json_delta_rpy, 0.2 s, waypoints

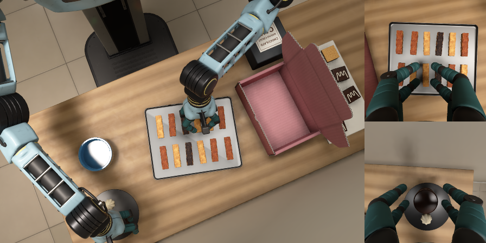R 673 -203 75, 34 3 -94, 10 -99 0, 68, tips 19 -43 131, 19 42 131, -19 42 131, -19 -42 131. L 474 115 76, 33 -7 -94, -20 -98 0, 21, tips 19 19 131, 19 -18 131, -19 -18 131, -19 18 131. Base. Camera 572 14 1060, -12 6 -99, 36 93 1

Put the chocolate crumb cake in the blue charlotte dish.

{"right": {"position": {"x": 0.4, "y": 0.2, "z": -13.6}, "rotation": {"roll": 0.0, "pitch": -0.1, "yaw": 0.0}, "thumb": {"thumb_x": 0.0, "thumb_y": -0.3, "thumb_z": 0.0}, "index": {"index_x": 0.0, "index_y": 0.4, "index_z": 0.0}, "middle": {"middle_x": 0.0, "middle_y": 0.4, "middle_z": 0.0}, "ring": {"ring_x": 0.0, "ring_y": -0.4, "ring_z": 0.0}}, "left": {"position": {"x": -0.2, "y": 0.0, "z": 0.1}, "grip": 0.19, "thumb": {"thumb_x": 0.0, "thumb_y": 0.2, "thumb_z": 0.1}, "index": {"index_x": 0.0, "index_y": -0.2, "index_z": 0.3}, "middle": {"middle_x": 0.0, "middle_y": -0.2, "middle_z": 0.3}, "ring": {"ring_x": 0.0, "ring_y": 0.2, "ring_z": 0.3}}, "base": {"forward": -0.1, "left": 0.1, "turn_left": 0.0}}
